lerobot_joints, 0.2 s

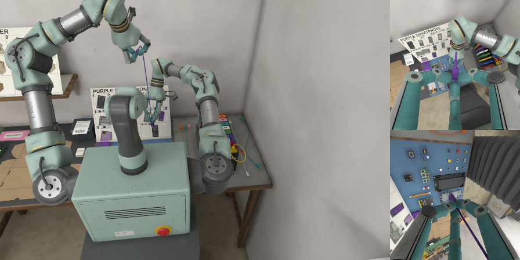R joints 104 8 -111 56 -78 114 34, 515 -14 271, -45 21 -87, -76 42 50, 0, tips 0 -5 146, 8 4 148, -6 4 148. L joints 133 16 -76 85 -117 124 -46, 460 9 604, 47 -16 -87, 13 -96 25, 8, tips 0 14 133, 13 -8 132, -6 -4 129. Torso joints 421. Base. Camera -419 -102 1002, 75 -9 -66, -11 -99 2
{"right_j1.pos": 104.1, "right_j2.pos": 7.6, "right_j3.pos": -111.1, "right_j4.pos": 56.0, "right_j5.pos": -77.6, "right_j6.pos": 114.2, "right_j7.pos": 34.1, "right_grip.pos": 0, "right_thumb_x.pos": 0.0, "right_thumb_y.pos": -5.2, "right_thumb_z.pos": 146.1, "right_index_x.pos": 8.5, "right_index_y.pos": 4.1, "right_index_z.pos": 147.8, "right_middle_x.pos": -6.4, "right_middle_y.pos": 3.7, "right_middle_z.pos": 148.2, "left_j1.pos": 133.4, "left_j2.pos": 16.1, "left_j3.pos": -75.9, "left_j4.pos": 85.4, "left_j5.pos": -117.4, "left_j6.pos": 124.0, "left_j7.pos": -45.5, "left_grip.pos": 6, "left_thumb_x.pos": 0.0, "left_thumb_y.pos": 14.3, "left_thumb_z.pos": 133.1, "left_index_x.pos": 12.5, "left_index_y.pos": -7.7, "left_index_z.pos": 132.4, "left_middle_x.pos": -6.5, "left_middle_y.pos": -3.8, "left_middle_z.pos": 129.0, "t1.pos": 421.5, "forward.pos": 0.0, "left.pos": 0.0, "turn_left.pos": 0.0}

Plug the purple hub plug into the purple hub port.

{"right_j1.pos": 104.0, "right_j2.pos": 7.6, "right_j3.pos": -111.1, "right_j4.pos": 56.0, "right_j5.pos": -77.6, "right_j6.pos": 114.2, "right_j7.pos": 34.0, "right_grip.pos": 0, "right_thumb_x.pos": 0.0, "right_thumb_y.pos": 3.1, "right_thumb_z.pos": 141.8, "right_index_x.pos": -6.1, "right_index_y.pos": -3.4, "right_index_z.pos": 138.9, "right_middle_x.pos": 7.7, "right_middle_y.pos": -4.0, "right_middle_z.pos": 139.4, "left_j1.pos": 133.3, "left_j2.pos": 16.1, "left_j3.pos": -75.9, "left_j4.pos": 85.4, "left_j5.pos": -117.4, "left_j6.pos": 124.0, "left_j7.pos": -45.5, "left_grip.pos": 0, "left_thumb_x.pos": 0.0, "left_thumb_y.pos": 10.3, "left_thumb_z.pos": 130.1, "left_index_x.pos": 8.5, "left_index_y.pos": -2.7, "left_index_z.pos": 128.4, "left_middle_x.pos": -7.5, "left_middle_y.pos": -4.8, "left_middle_z.pos": 129.0, "t1.pos": 421.5, "forward.pos": 0.0, "left.pos": 0.0, "turn_left.pos": 0.0}
